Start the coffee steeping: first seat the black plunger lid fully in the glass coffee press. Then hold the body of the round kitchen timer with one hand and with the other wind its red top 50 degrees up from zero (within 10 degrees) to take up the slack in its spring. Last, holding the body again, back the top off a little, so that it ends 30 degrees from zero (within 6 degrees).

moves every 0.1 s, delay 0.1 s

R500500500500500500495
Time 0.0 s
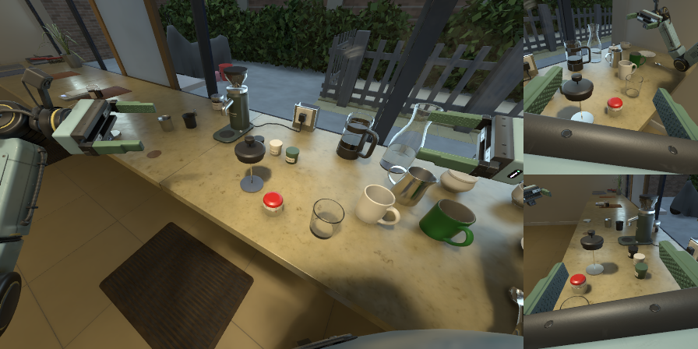C542 R579545328420506560558478579110e609598248 L441545335598507516514520403110e394580262

R497501501
R493502503499501500486
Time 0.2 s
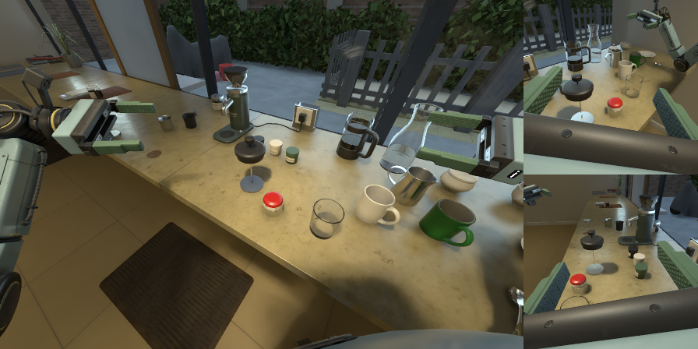C542 R579545328420506560558478579105e609598248 L441545335598507516514520403110e394580262

R485503506497501499500
R477505509496502498485
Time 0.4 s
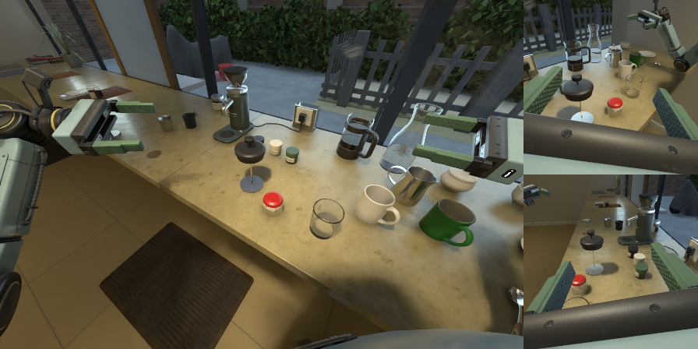C542 R577546329421507561558479578092e608598248 L441545335598507516514520403110e394580262

R468507512495503497500
R461509514493503497492
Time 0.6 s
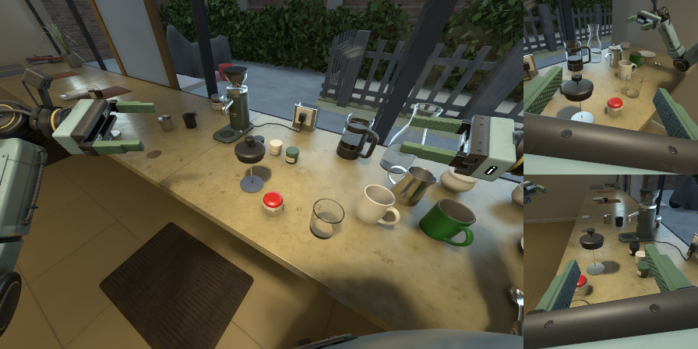C542 R571547331422511562559480578077e609598248 L441545335598507516514520403110e394580262

R457510516492504497500
R456510517492504497500
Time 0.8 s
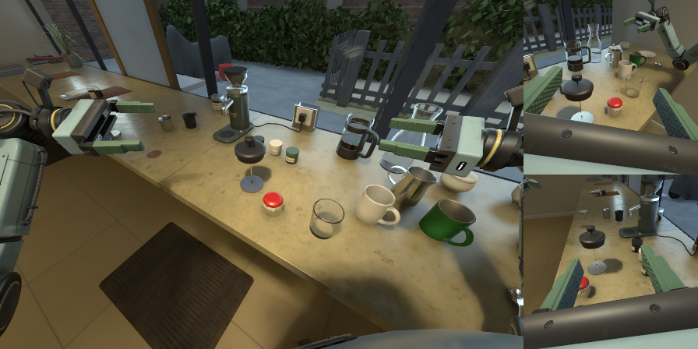C542 R562549335424516563560483578070e610597250 L441545335598507516514520403110e394580262

R455511516493504496500e504490526
R456510516493504496500e500490532
